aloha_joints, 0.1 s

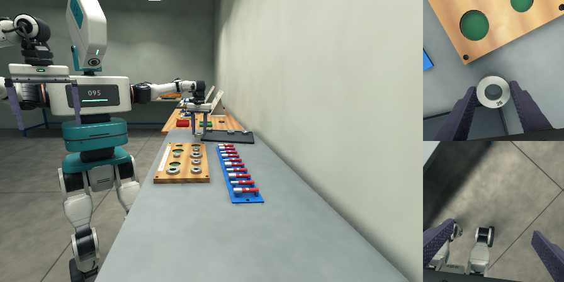R joints 120 37 -91 98 116 -103 64, 420 -160 225, 0 0 -100, 0 -100 0, 128. L joints 79 119 -74 127 -82 92 -41, 220 497 64, 0 1 -100, -77 -64 0, 55. Torso joints 334. Base. Camera 1215 -134 367, -78 56 -29, 58 81 2
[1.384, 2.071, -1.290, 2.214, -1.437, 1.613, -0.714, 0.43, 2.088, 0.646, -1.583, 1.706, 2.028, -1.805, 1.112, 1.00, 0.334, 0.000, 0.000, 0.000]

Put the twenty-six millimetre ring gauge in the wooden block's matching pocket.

[1.365, 1.935, -1.236, 2.287, -1.423, 1.628, -0.503, 0.35, 2.089, 0.647, -1.582, 1.706, 2.029, -1.806, 1.111, 1.00, 0.333, 0.000, 0.000, 0.000]
